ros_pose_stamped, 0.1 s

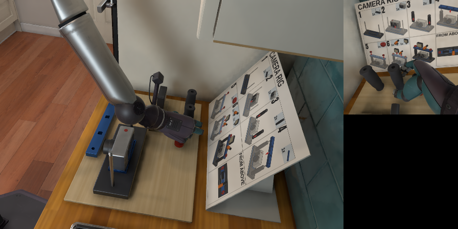R 656 344 47, 4 71 -71, 100 -5 0, 46, tips 15 17 125, 23 77 125, 6 77 126, -10 40 66, -21 39 59. Camera 753 -267 643, -18 72 -68, 94 33 10
pose: {position: {x: 0.6555, y: 0.3442, z: 0.0469}, orientation: {x: -0.670, y: -0.636, z: -0.279, w: 0.263}}
gripper: {position: 0.0456}
thumb: {thumb_x: 0.0145, thumb_y: 0.0168, thumb_z: 0.1245}
index: {index_x: 0.0234, index_y: 0.0774, index_z: 0.1252}
middle: {middle_x: 0.0062, middle_y: 0.0774, middle_z: 0.1256}
ring: {ring_x: -0.0097, ring_y: 0.0402, ring_z: 0.0659}
little: {little_x: -0.0215, little_y: 0.0390, little_z: 0.0593}

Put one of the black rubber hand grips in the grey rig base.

pose: {position: {x: 0.6556, y: 0.3441, z: 0.0470}, orientation: {x: -0.670, y: -0.636, z: -0.279, w: 0.263}}
gripper: {position: 0.0217}
thumb: {thumb_x: 0.0145, thumb_y: 0.0298, thumb_z: 0.1245}
index: {index_x: 0.0234, index_y: 0.0664, index_z: 0.1252}
middle: {middle_x: 0.0062, middle_y: 0.0654, middle_z: 0.1256}
ring: {ring_x: -0.0098, ring_y: 0.0406, ring_z: 0.0657}
little: {little_x: -0.0209, little_y: 0.0389, little_z: 0.0593}
